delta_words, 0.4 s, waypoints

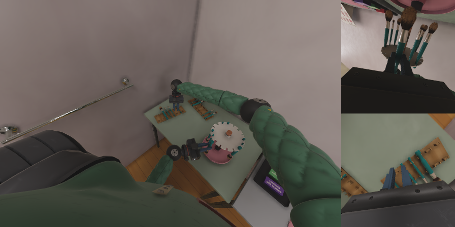R 44 705 634, 1 97 -26, -100 0 -4, 18. L 222 635 280, 98 0 19, -19 0 98, 16. Base. Camera 1565, 0 77 64, 100 0 0

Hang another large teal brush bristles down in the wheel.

R left 69 down 41 away 34 tipaway 15 ccw 25 tipleft 4 L right 0 tipaway 0 close 4 B500500500
